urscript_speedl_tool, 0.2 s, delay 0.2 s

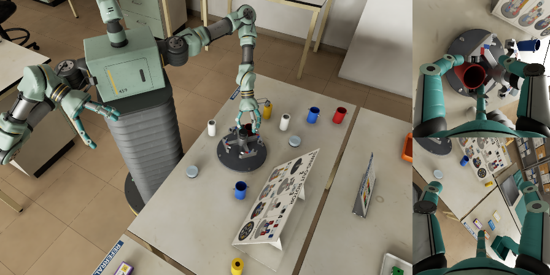R -350 674 611, 73 63 -26, -9 -29 -95, 142, tips 0 -82 147, 71 41 147, -71 41 147. L 171 1044 899, 10 81 -58, 15 -59 -79, 73, tips 0 44 147, 38 -22 146, -39 -24 146. Base. Camera 1159, -3 78 63, 100 4 0

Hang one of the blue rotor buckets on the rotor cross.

speedl(in_tool([0.001, 0.000, 0.001, 0.00, 0.00, 0.00]), a=5) # right
rq_move(0) # right
set_thumb([0.000, 0.000, 0.000]) # right
set_index([0.000, 0.000, 0.000]) # right
set_middle([0.000, 0.000, 0.000]) # right
speedl(in_tool([-0.002, 0.088, -0.158, 0.00, 0.00, 0.00]), a=5) # left
rq_move(125) # left
set_thumb([0.000, 0.000, 0.000]) # left
set_index([0.000, 0.000, 0.000]) # left
set_middle([0.001, 0.006, 0.000]) # left
set_base([0.000, 0.000, 0.00])
